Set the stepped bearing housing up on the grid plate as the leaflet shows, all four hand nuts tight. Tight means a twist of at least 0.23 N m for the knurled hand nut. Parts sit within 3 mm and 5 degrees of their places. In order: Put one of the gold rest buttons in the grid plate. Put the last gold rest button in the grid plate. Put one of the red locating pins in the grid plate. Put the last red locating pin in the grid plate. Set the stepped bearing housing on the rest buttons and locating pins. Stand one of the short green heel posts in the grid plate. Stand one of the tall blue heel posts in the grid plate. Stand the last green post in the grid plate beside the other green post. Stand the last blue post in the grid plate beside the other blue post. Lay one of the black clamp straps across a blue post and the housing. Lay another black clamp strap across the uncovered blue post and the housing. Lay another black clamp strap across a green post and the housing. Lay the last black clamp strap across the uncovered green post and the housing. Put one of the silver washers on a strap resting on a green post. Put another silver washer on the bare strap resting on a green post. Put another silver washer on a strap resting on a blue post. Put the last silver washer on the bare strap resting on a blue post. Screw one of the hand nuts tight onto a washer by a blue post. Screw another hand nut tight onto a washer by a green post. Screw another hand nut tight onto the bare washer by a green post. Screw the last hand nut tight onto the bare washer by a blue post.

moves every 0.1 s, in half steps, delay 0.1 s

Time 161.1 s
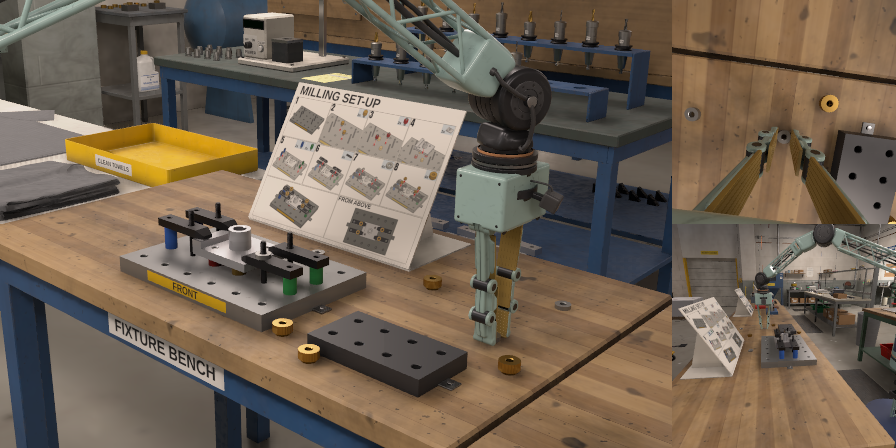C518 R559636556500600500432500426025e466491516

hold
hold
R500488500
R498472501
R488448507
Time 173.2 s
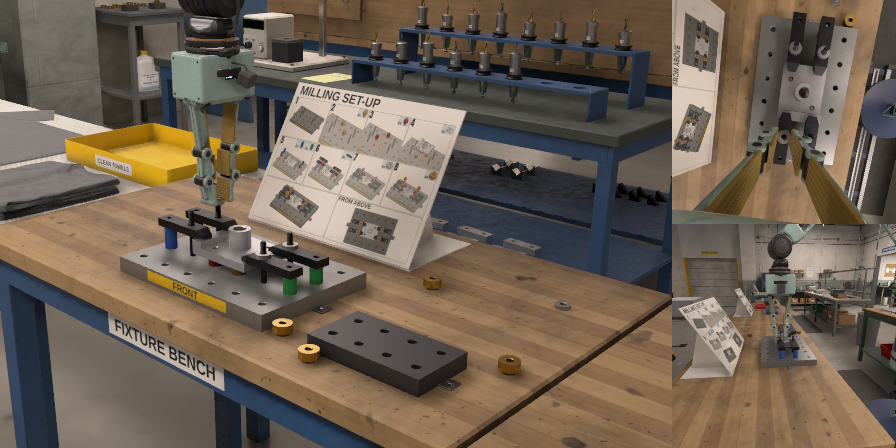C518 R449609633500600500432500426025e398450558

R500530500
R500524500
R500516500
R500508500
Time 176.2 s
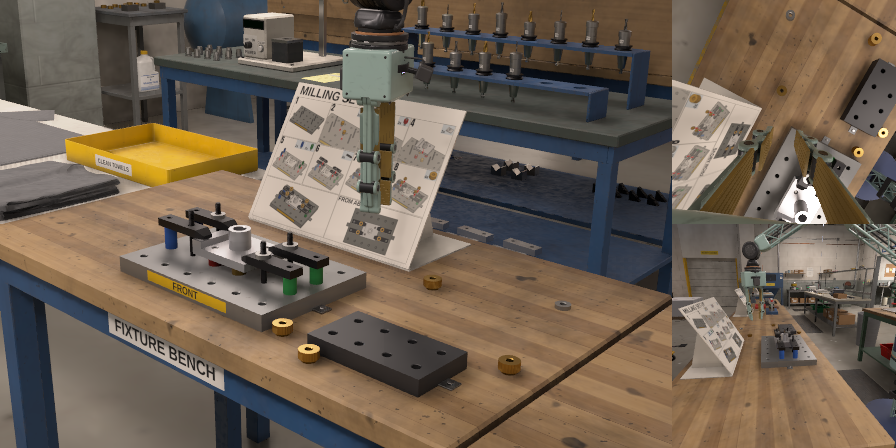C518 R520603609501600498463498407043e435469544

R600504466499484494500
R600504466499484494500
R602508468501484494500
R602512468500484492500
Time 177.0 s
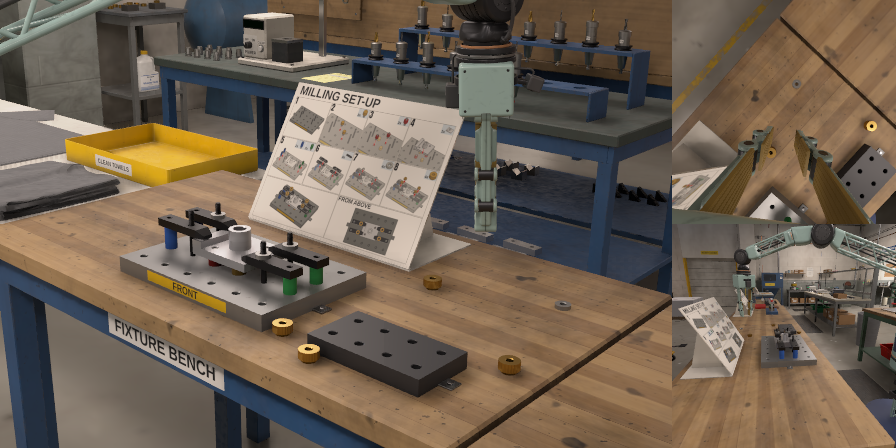C518 R563606594506600498487499401043e457496537

R601532470501484488500
R597540471501484486500
R586550477501486486500
R572560480501488488500
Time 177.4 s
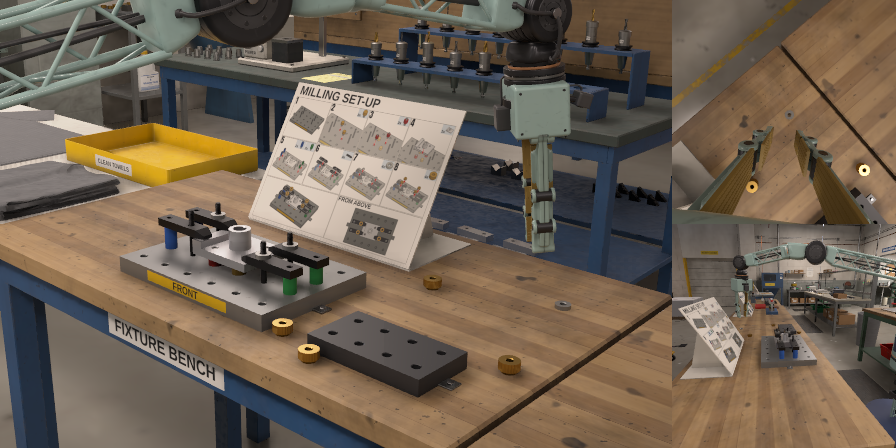C518 R583613587512599499499499400043e468518533

R550564489502492490500
R530556497502496492500
R514538501
R507526504
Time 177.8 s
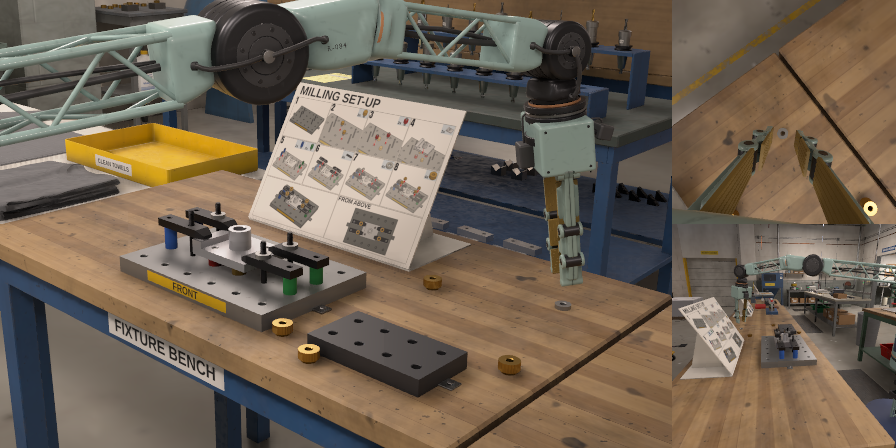C518 R592625584516599501504500400043e473534530

R501510502
hold
hold
hold
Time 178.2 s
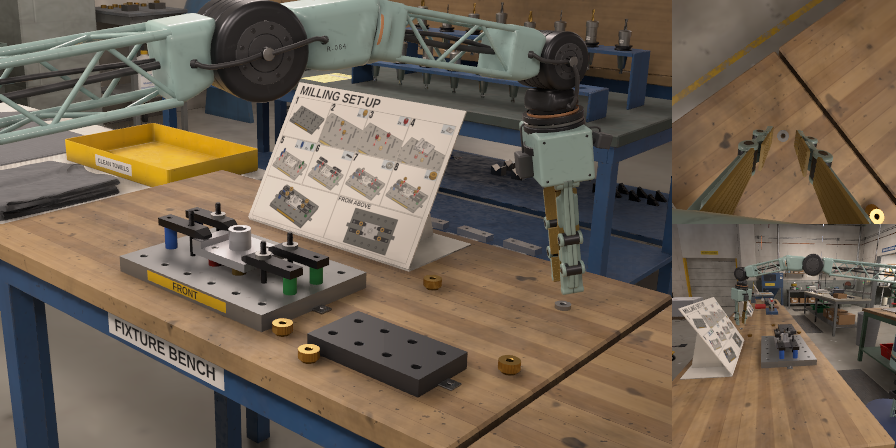C518 R592627585517599501504500400043e473533531

hold
hold
hold
R500510500
R500522500
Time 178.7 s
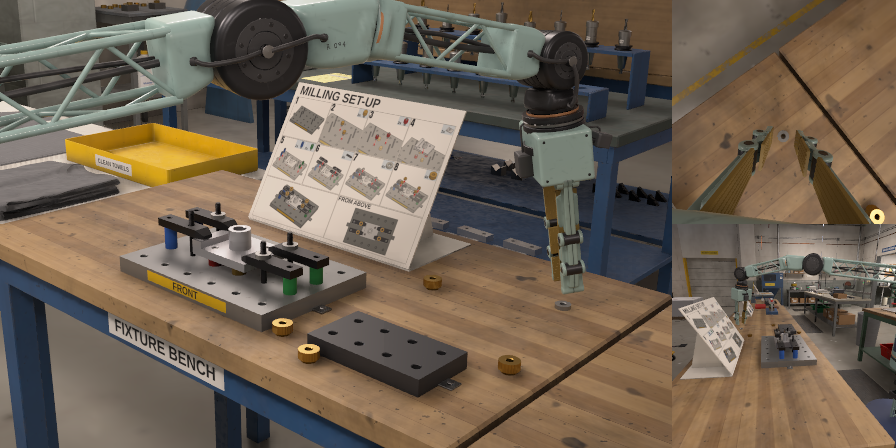C518 R592627585517598501504500400043e473533531

R501536502
R501538502
R500530500
R500520500
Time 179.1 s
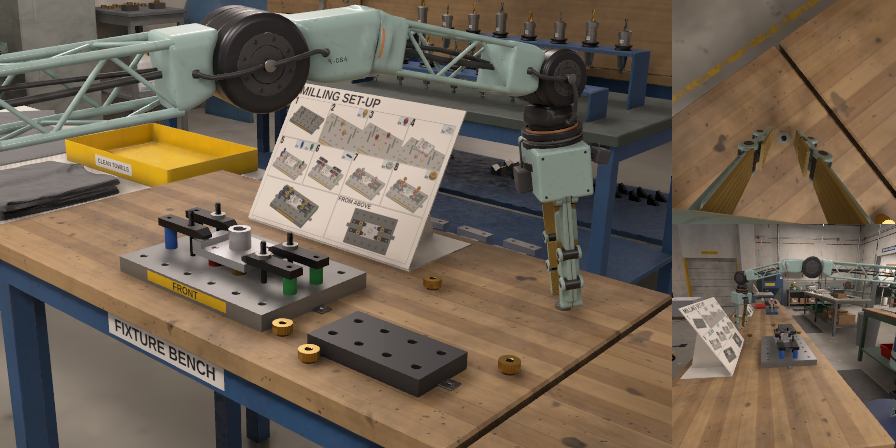C518 R592634585517599501504500400043e473537531

R500508500
hold
hold
R502502500500500500460
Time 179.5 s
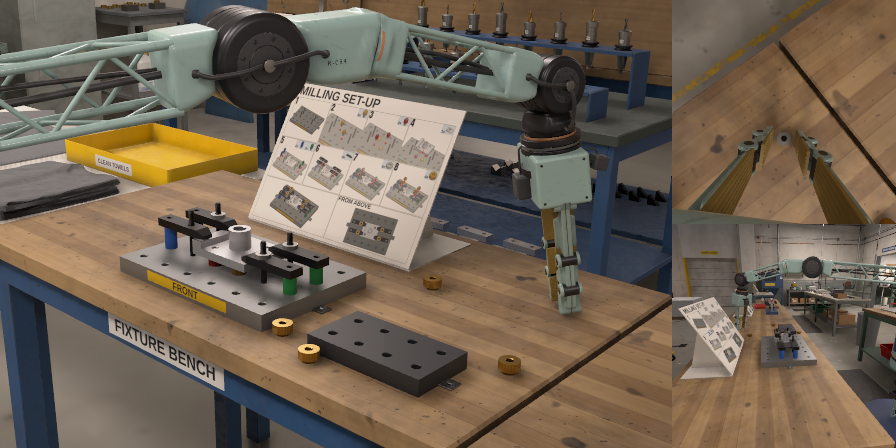C518 R592636585517598501504500400043e473537531

R500500500500500500460
R500500500500500500460
hold
R500502500500500500467
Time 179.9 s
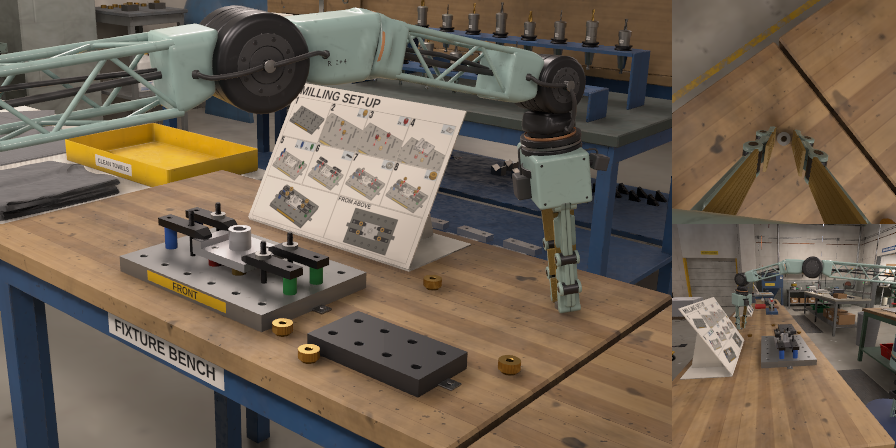C518 R592636585517598501504500400026e473537531

hold
hold
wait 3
R500488500
R496472501
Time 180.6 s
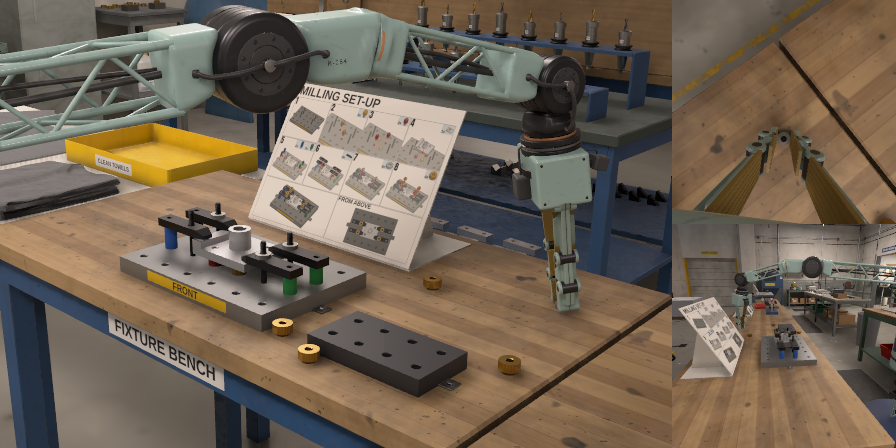C518 R592636585517598501504500400025e473537531

R478446505500504502500
R455434510497508505500
R428432516496512509500
R409444522493516511500
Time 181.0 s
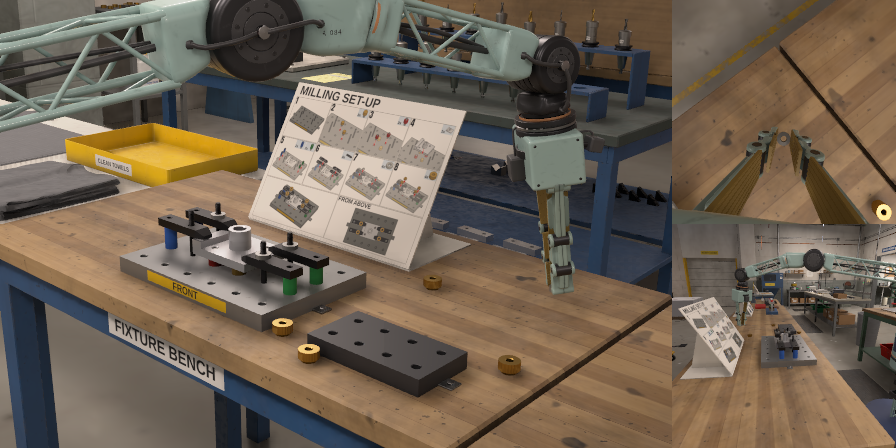C518 R588627586517599500501500400025e471525532

R398456523493518511500
R394464524494518509500
R394472524494518509500
R394476524494518509500
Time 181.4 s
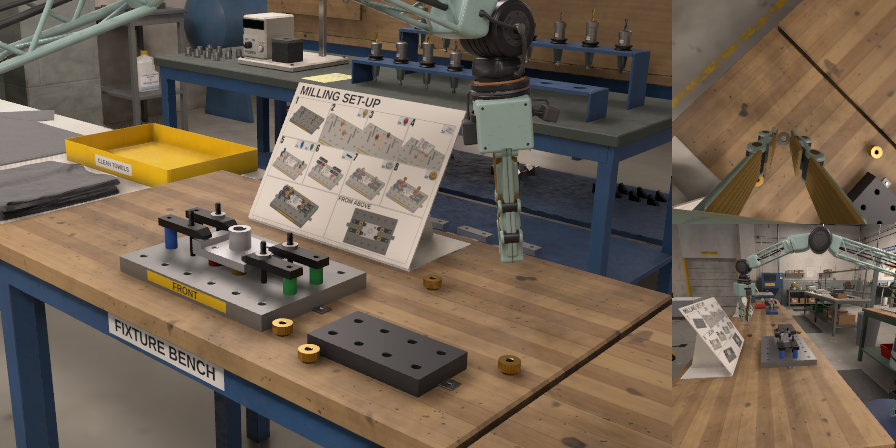C518 R570618590513599496491498400025e460500536

R391480526494518509500
R391482526496518507500
R391484526495518505500
R393486526495516505500
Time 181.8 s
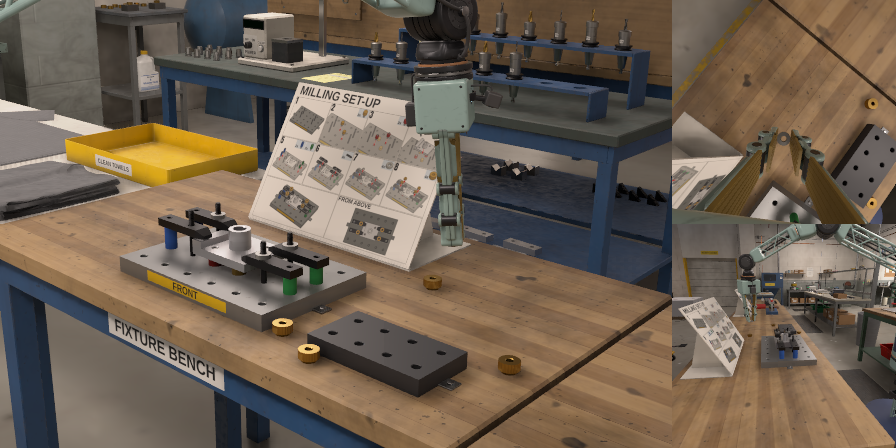C518 R545613596509599492476494403025e448483540

R393490526495516503500
R391490526497516503500
R391492528497516503500
R393492526498516501500
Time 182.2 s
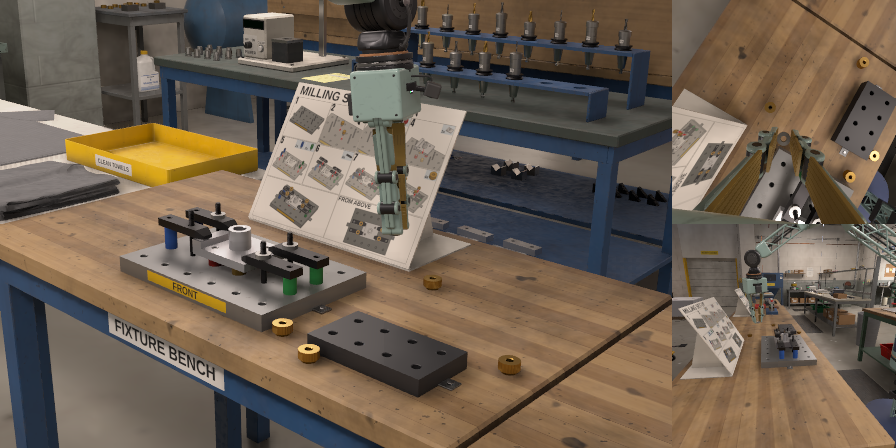C518 R522610602509599489465493407025e435470545

R393494526498514501500
R391492526500514502500
R391492528500514500500
R391492528500514500500
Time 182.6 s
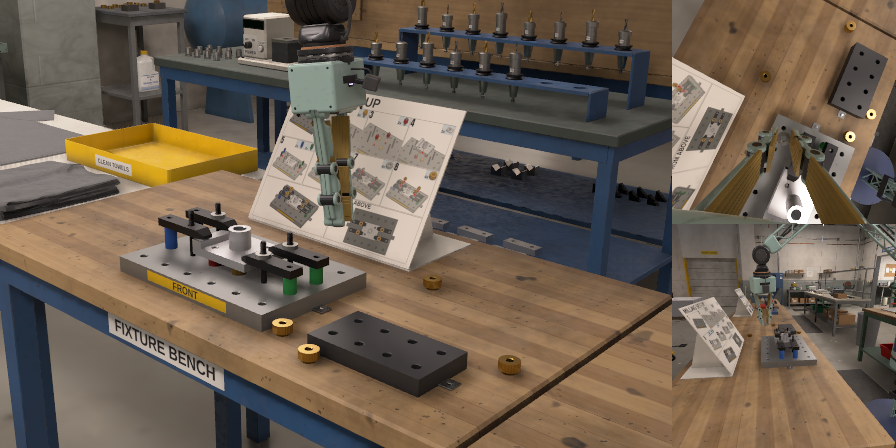C518 R499609607509599487455493411025e421460549

R391492526500512500500
R393492526500512500500
R391494526500512500500
R393494528500512498500
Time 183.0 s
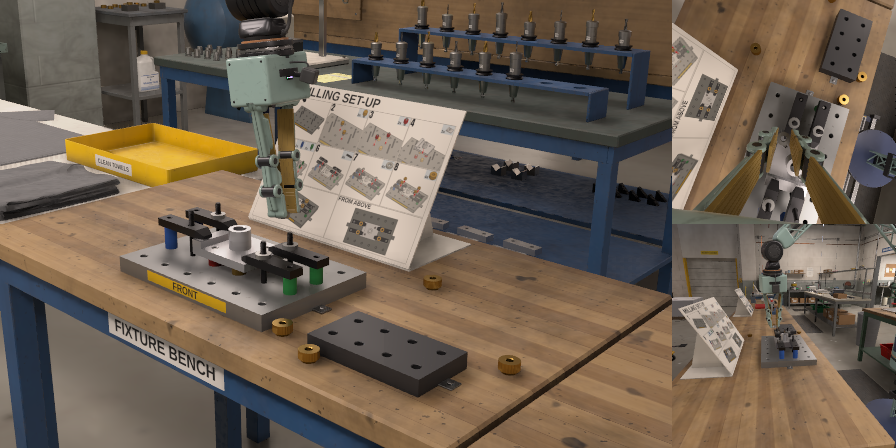C518 R479607612511599487447495415025e407451552

R393494526502512499500
R396492525502510499500
R407492521502508500500
R421494521502508500500
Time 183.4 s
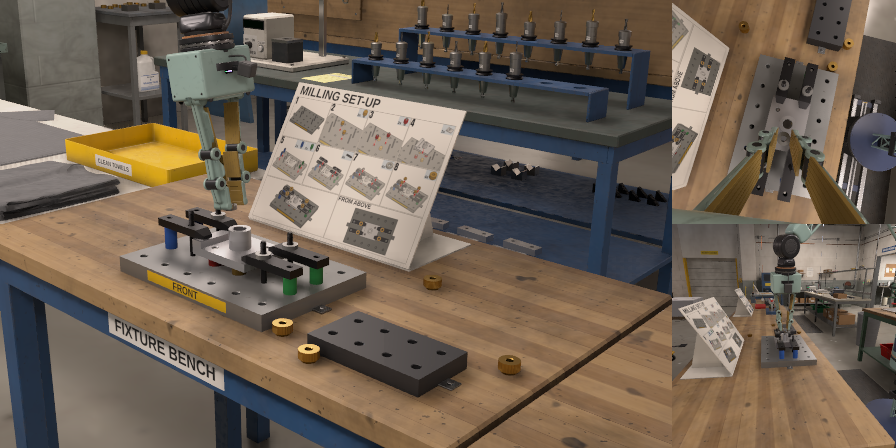C518 R453606618514598488439499420025e393445555

R441496515501506502500
R459500509501504502500
R480506506
R493508503
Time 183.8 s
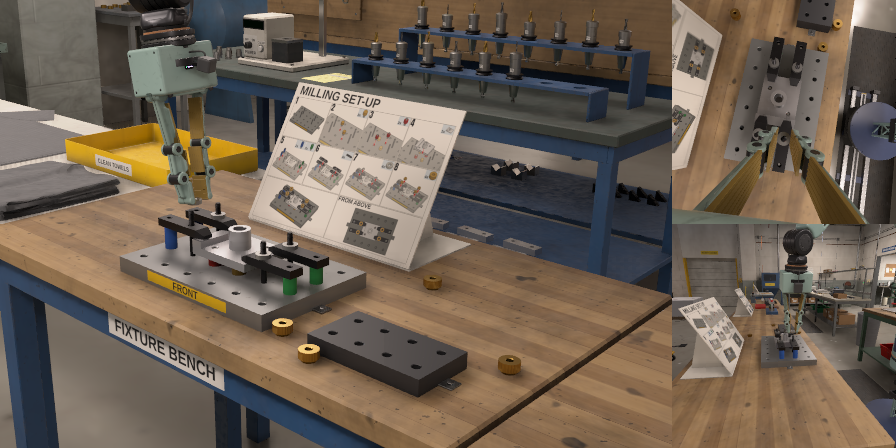C518 R439605622514598488436500423025e385442556

hold
hold
hold
hold
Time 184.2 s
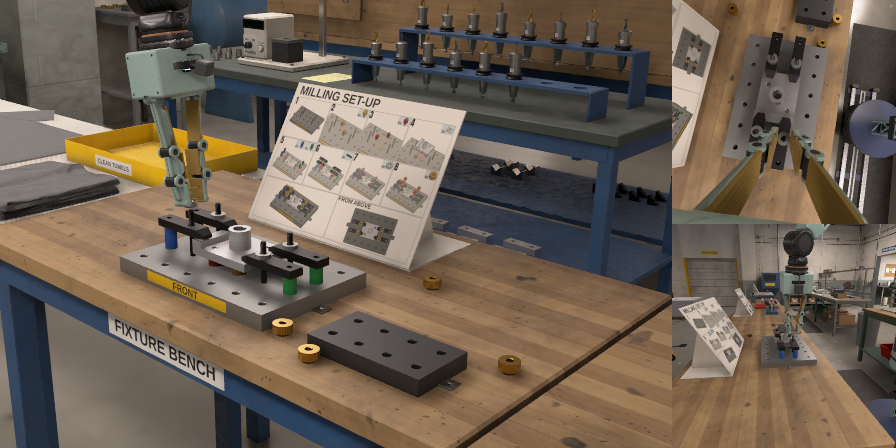C518 R439606622513598489436500423025e385442557

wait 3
R500506502
R500514502
R500518500
R500520500
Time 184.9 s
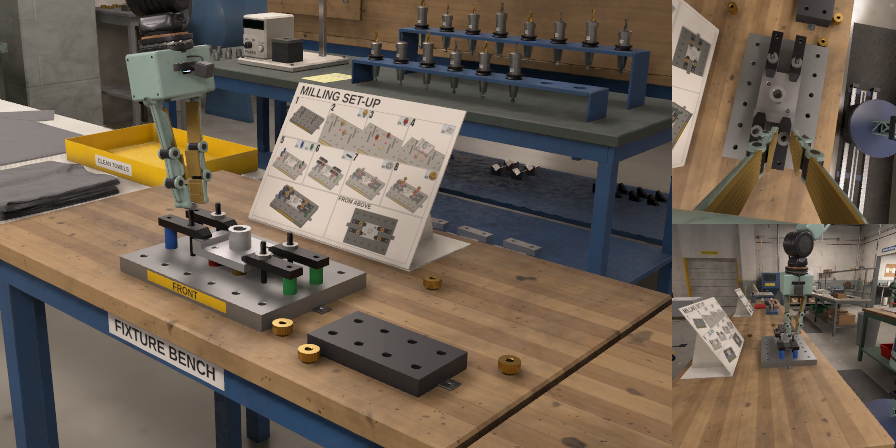C518 R439607622513598489436500423025e386443557

R500524500
R500530500
R500526500
R500516500
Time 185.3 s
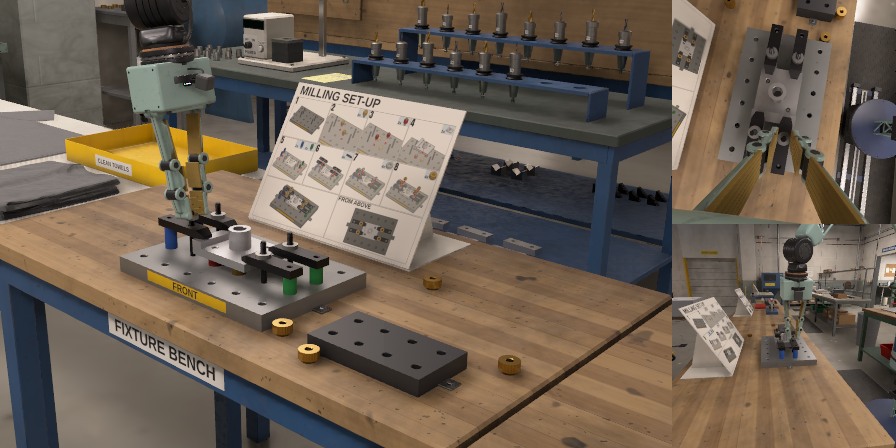C518 R439613622513598488436500423025e387446560

R500508500
hold
hold
R500500500500500500512
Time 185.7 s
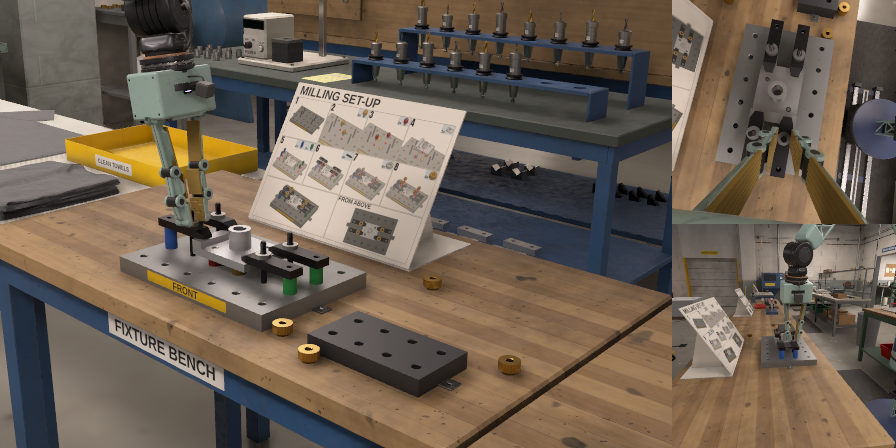C518 R439615622513598489436500423025e387447561

hold
hold
hold
hold
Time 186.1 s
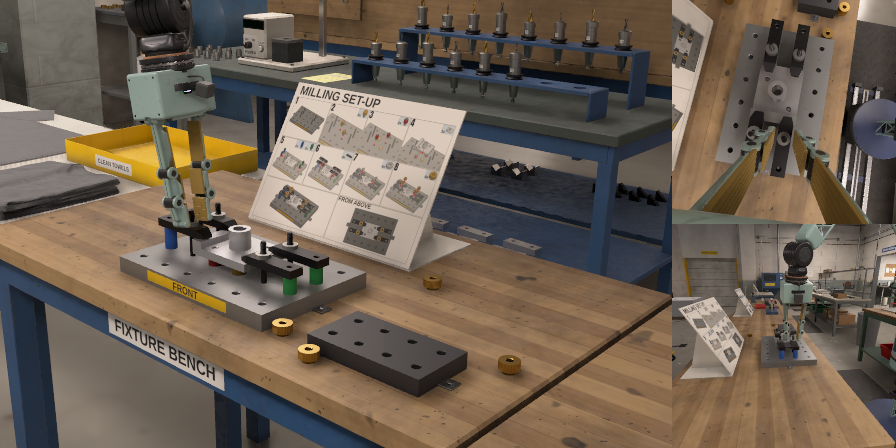C518 R439615622513598489436500423037e387447561

hold
R500488498
R501472494500498500511
R511456480499490504500
R525450463499480506500
R538460445498472508500
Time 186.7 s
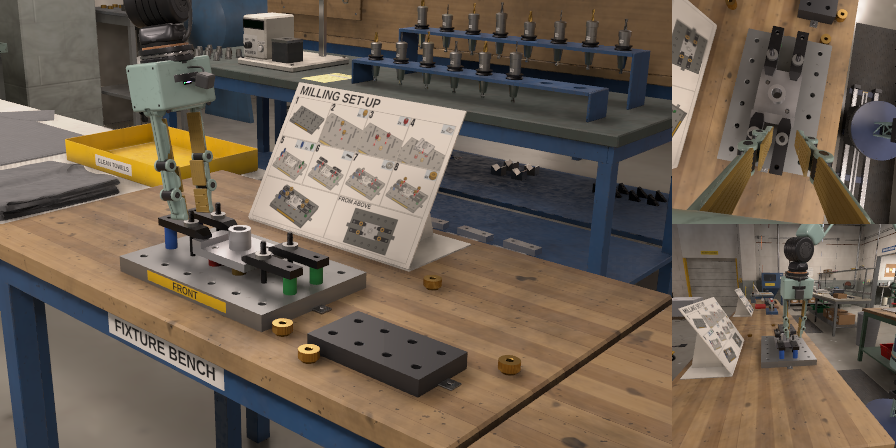C518 R439611621513598489437500422045e387443557

R542474434498466510500
R546490429498464510500
R546498427498464508500
R546498427498464508500
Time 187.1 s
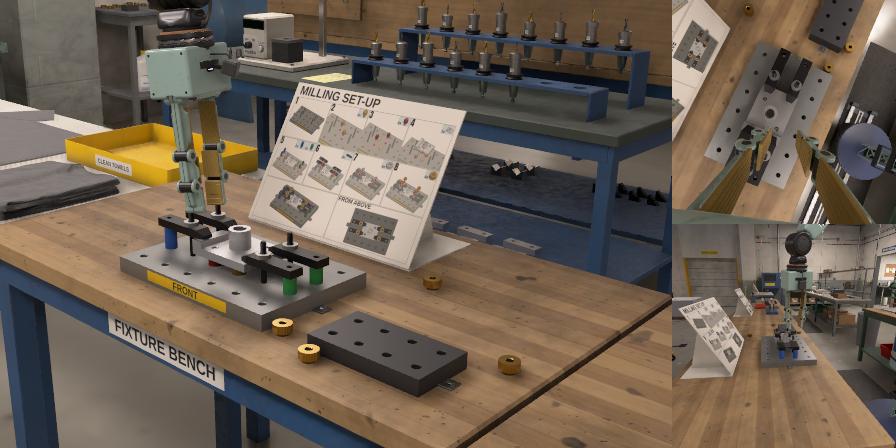C518 R447604609510599491456496410048e392437546

R548500427496464507500
R548500427496464507500
R546500427499464506500
R546498425499464506500
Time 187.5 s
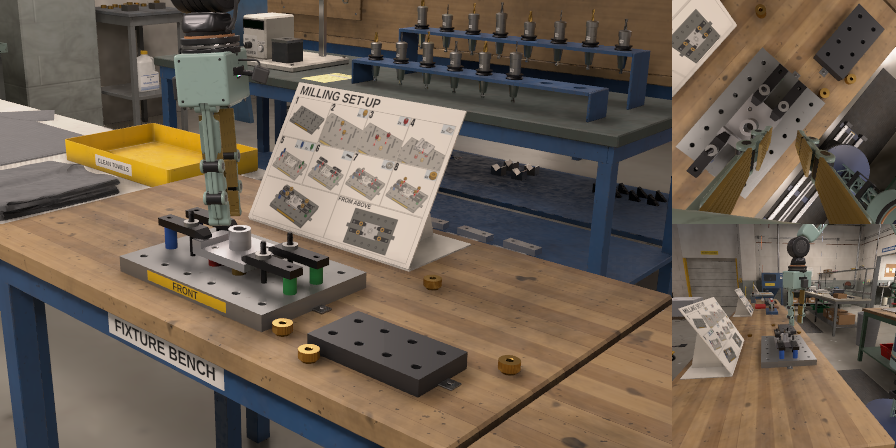C518 R458604591506600493486494401048e399434536

R546498425499462504500
R548502425499462504500
R548504425501464504500
R548506425501464504500
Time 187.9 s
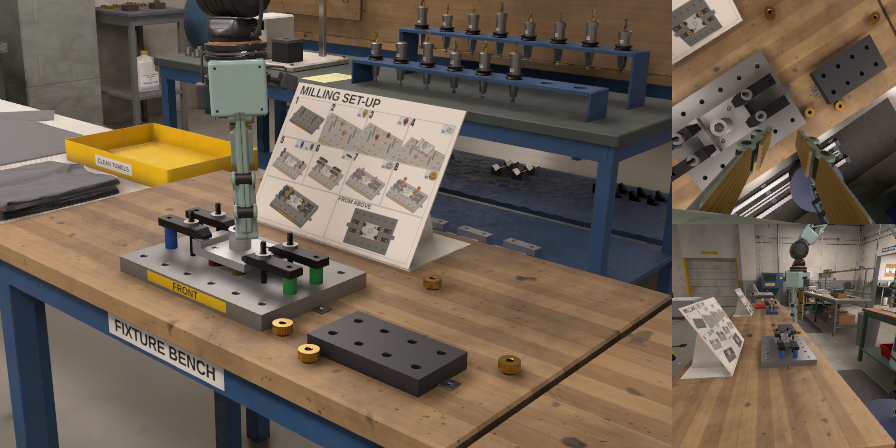C518 R468603575504600495514495401048e406432526

R549510423499464504500
R549512423500464502500
R551518424500462502500
R549526421502462500500
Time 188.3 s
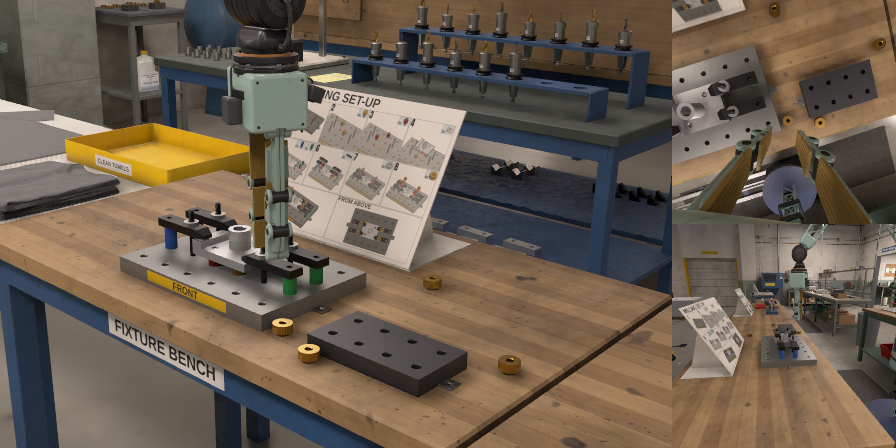C518 R477605561501600497537497407048e414432516

R548536425502464500500
R543550430500468500500
R536562443500472500500
R523566462500482498500
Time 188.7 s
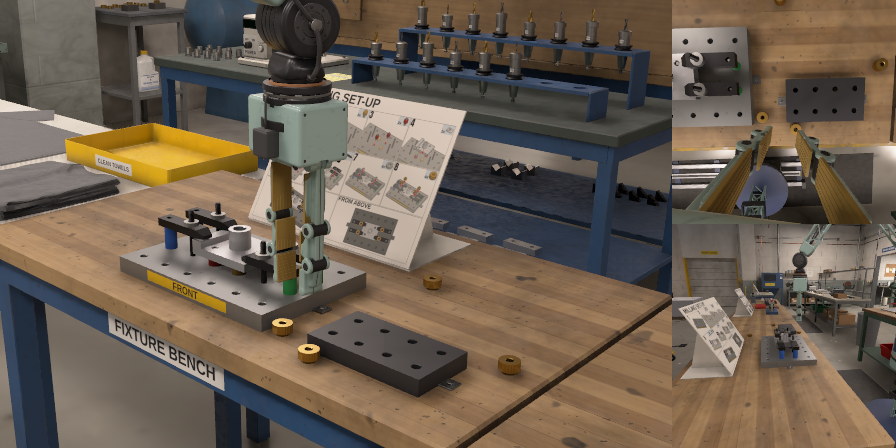C518 R488613543499600500564500423048e424436508

R513560480499490498500
R503542495
R500526500
R498510500
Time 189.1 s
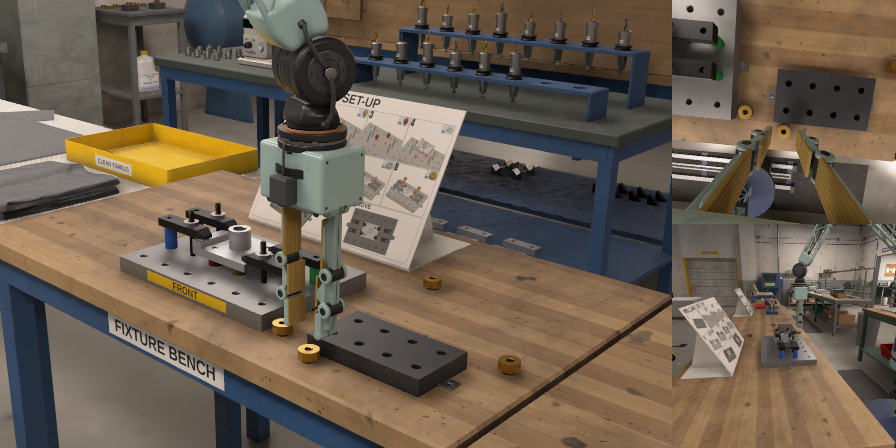C518 R492625537499600501571501429048e433443508

hold
hold
hold
hold
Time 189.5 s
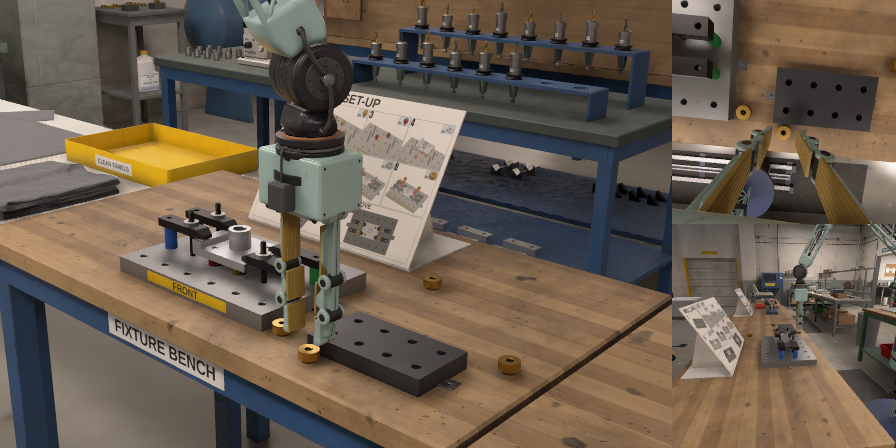C518 R491627537500600500571500429048e433444509

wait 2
R500510502
R500522502
R500534500
R500538500
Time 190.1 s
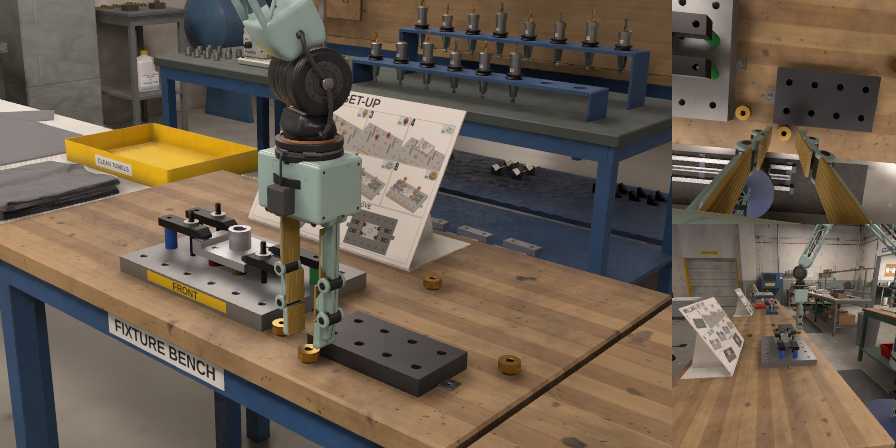C518 R491629538500600500571500429048e434445509

R500532500
R500520500
hold
R500502500
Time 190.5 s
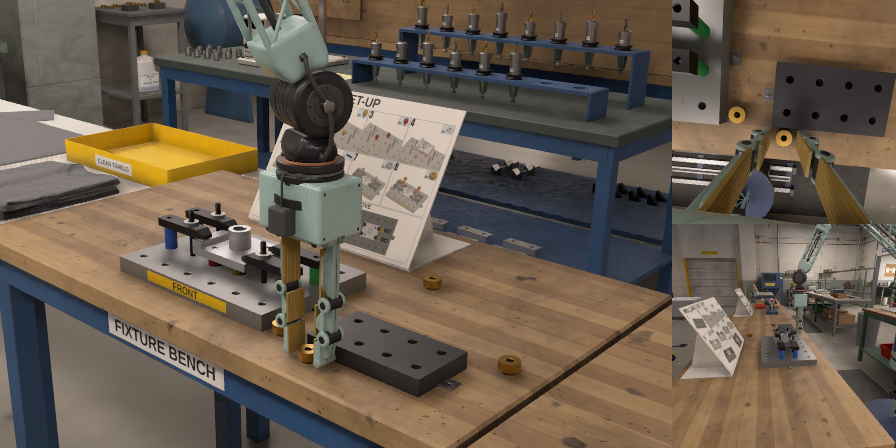C518 R491635537500600500571500429048e438449511

hold
R500500500500500500460
R500500500500500500460
R500500500500500500460
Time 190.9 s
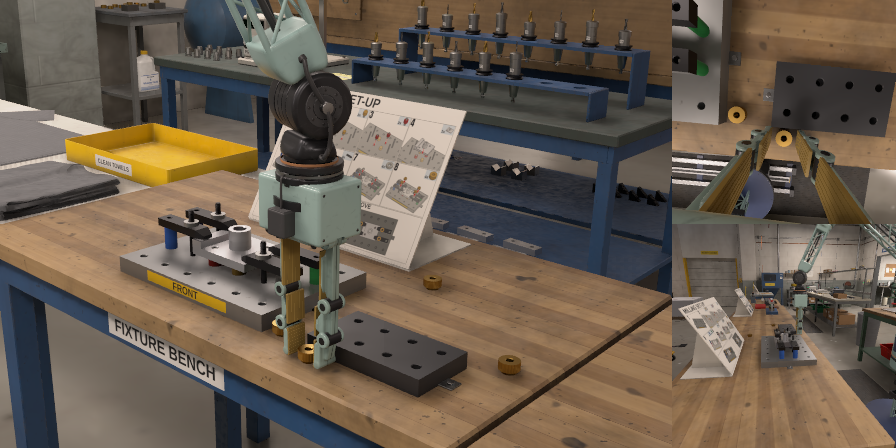C518 R491636538500600500571500429048e438450511

R500500500500500500460
R500500500500500500468
hold
hold
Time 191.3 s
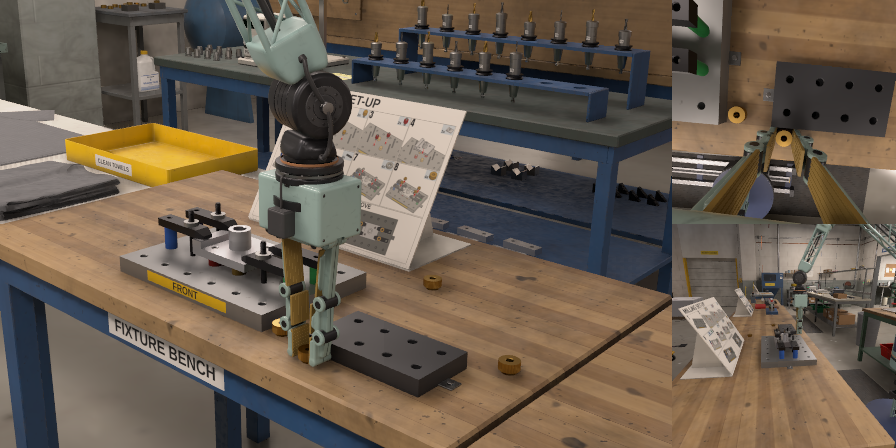C518 R491636537500600500571500429030e438450511

hold
R500488500
R499472504500498500500
R491448512500490500500
R484434525500482500500
R477436536500472500500
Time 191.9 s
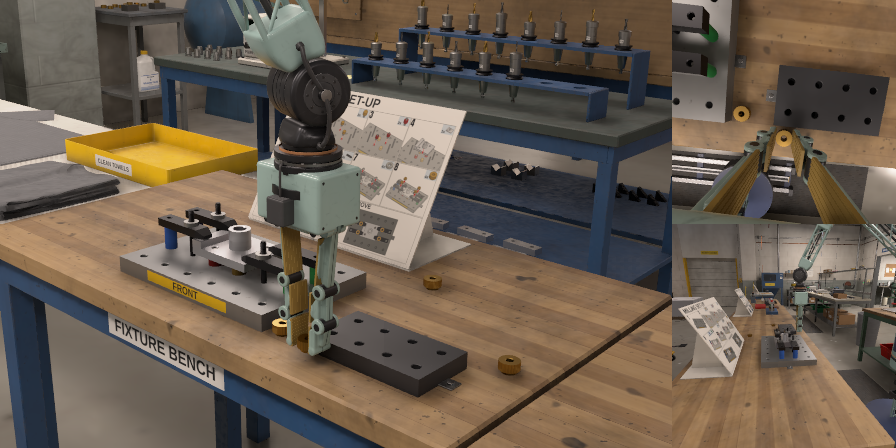C518 R491632538500600500572500430030e434446510

R473448545500466502500
R470464548500464502500
R470470548500462502500
R471476547500462502500
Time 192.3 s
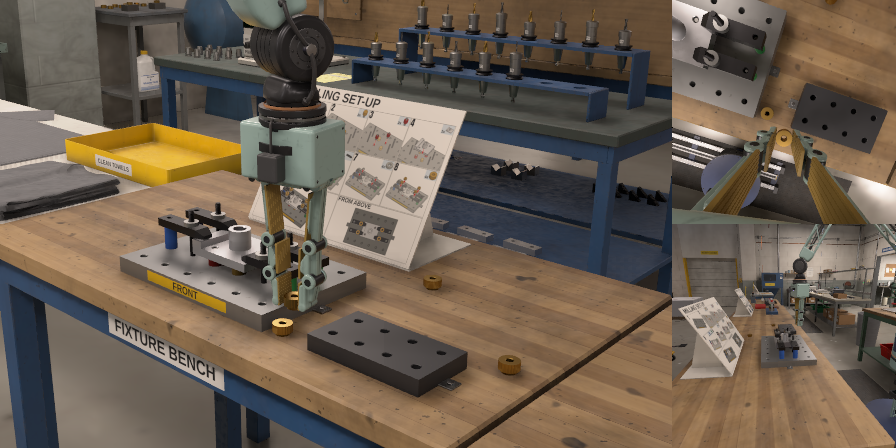C518 R486619546501600500585499447030e425439513

R471478547501464502500
R471480547501464502500
R468484548502464500500
R470486548502464500500
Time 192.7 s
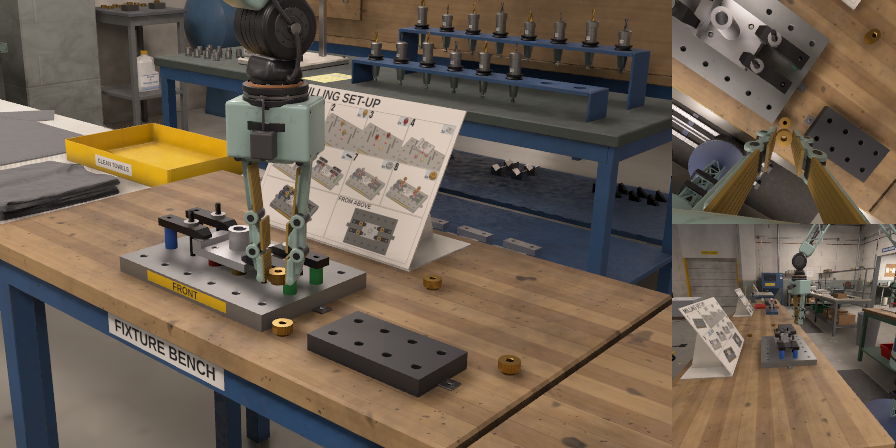C518 R480614556500600499596499473030e418436517

R471488547502464500500
R471488547501464502500
R468490548501464502500
R469490546501464502500
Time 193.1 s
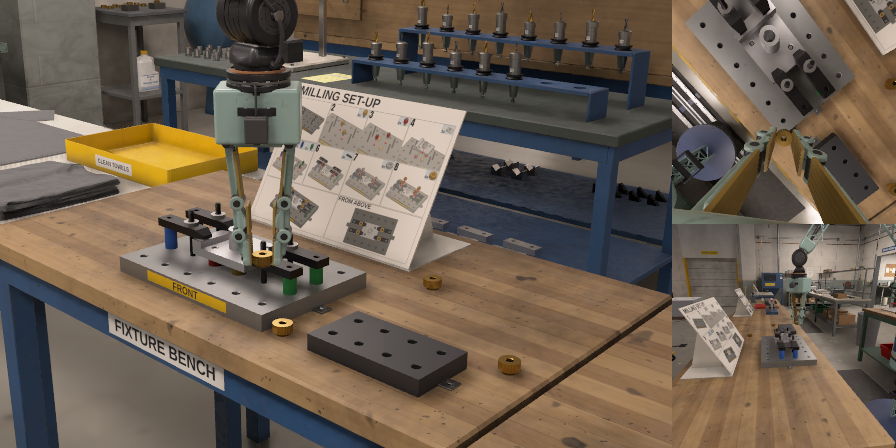C518 R473611566501600500600499500030e413435522

R471492547502464500500
R473492547502464500500
R470492548502464500500
R470494548500464502500
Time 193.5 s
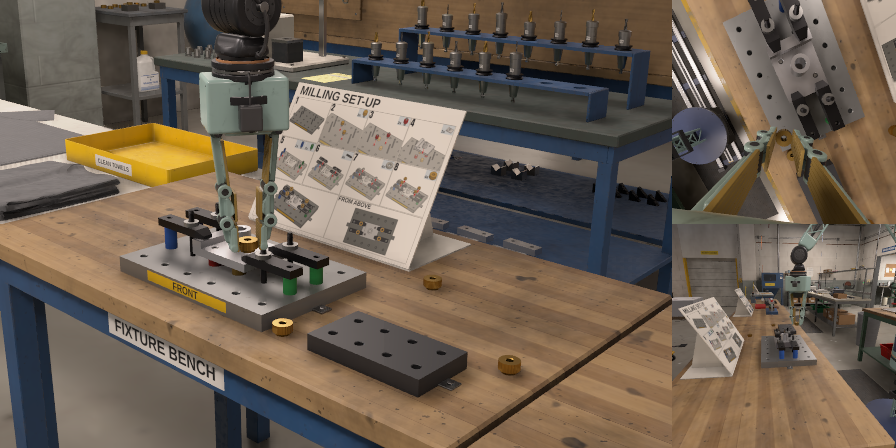C518 R466609578500600500595500530030e409435527

R468494548500462502500
R471494547502462500500
R471492547502464500500
R471494547502464500500
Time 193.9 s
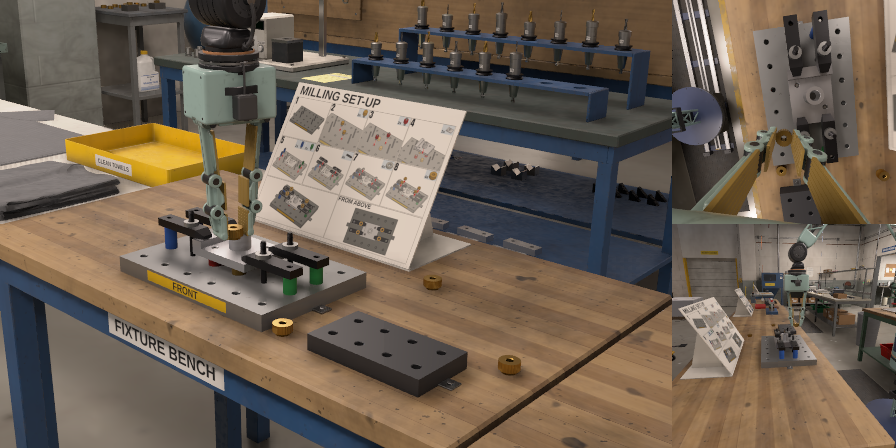C518 R460608588500600499583500555030e404435533

R468494548501464502500
R469494546501464502500
R470492548502464500500
R470494548502464500500
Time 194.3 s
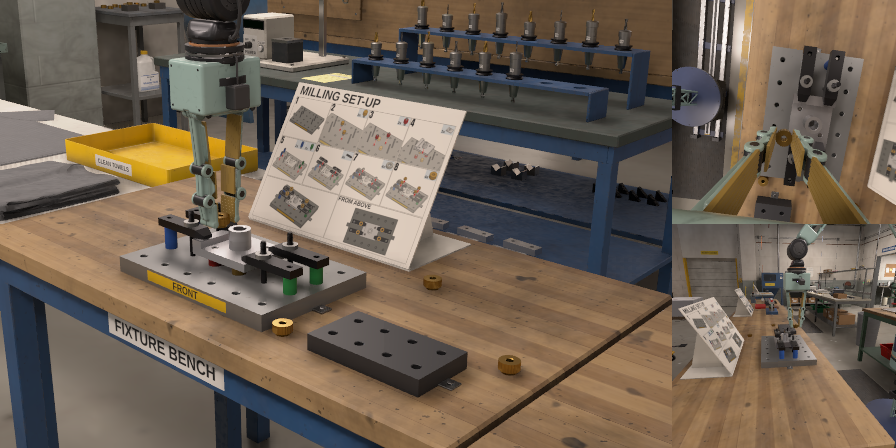C518 R453606598500600499565501576030e400436538

R471494547502464500500
R471494547502464500500
R471492547502464500500
R471492547502464500500
